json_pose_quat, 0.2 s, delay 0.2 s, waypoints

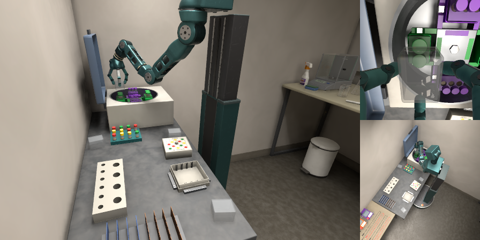R 382 -432 276, 0 2 -100, -83 55 1, 62, tips 0 -39 152, 35 20 152, -33 19 152. Base. Camera 526 893 610, -37 -83 -42, -92 40 3
{"arm": {"position": [0.382, -0.432, 0.276], "rotation": [0.002, -0.472, 0.882, 0.008], "gripper": 0.062, "thumb": [0.000, -0.039, 0.152], "index": [0.035, 0.020, 0.152], "middle": [-0.033, 0.019, 0.152]}, "base": [0.000, 0.000, 0.000]}

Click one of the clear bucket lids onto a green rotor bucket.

{"arm": {"position": [0.384, -0.442, 0.255], "rotation": [0.000, -0.463, 0.886, 0.002], "gripper": 0.048, "thumb": [0.000, -0.022, 0.147], "index": [0.015, 0.006, 0.145], "middle": [-0.014, 0.008, 0.145]}}
